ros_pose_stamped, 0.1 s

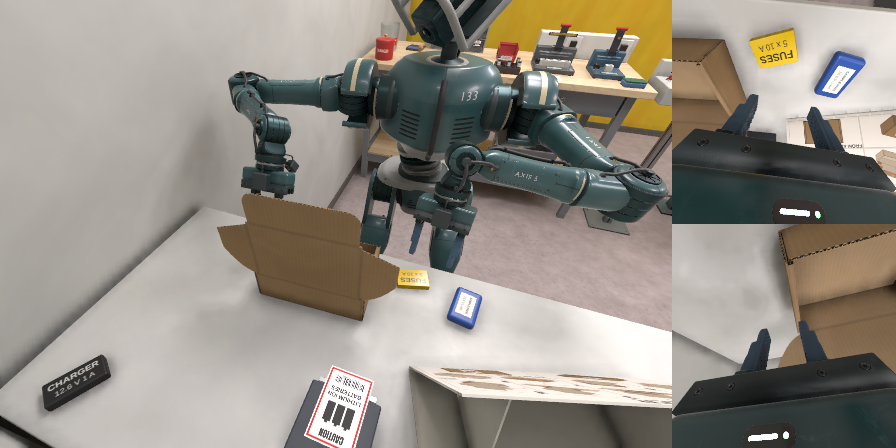R 430 -350 136, 51 -1 -86, 4 100 1, 40. L 427 33 126, 34 -9 -93, 25 97 0, 69. Base. Camera 934 -41 628, -72 -20 -66, -26 97 0
right_pose: {position: {x: 0.4305, y: -0.3503, z: 0.1359}, orientation: {x: 0.020, y: 0.965, z: 0.000, w: 0.262}}
right_gripper: {position: 0.0402}
left_pose: {position: {x: 0.4265, y: 0.0325, z: 0.1256}, orientation: {x: 0.126, y: 0.975, z: -0.021, w: 0.179}}
left_gripper: {position: 0.0694}
base: {forward: 0.0000, left: 0.0000, turn_left: 0.000}

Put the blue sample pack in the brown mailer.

right_pose: {position: {x: 0.4304, y: -0.3501, z: 0.1357}, orientation: {x: 0.020, y: 0.965, z: -0.001, w: 0.262}}
left_pose: {position: {x: 0.4268, y: 0.0797, z: 0.1209}, orientation: {x: 0.166, y: 0.975, z: -0.026, w: 0.147}}
left_gripper: {position: 0.0819}
base: {forward: 0.0001, left: 0.0000, turn_left: 0.000}
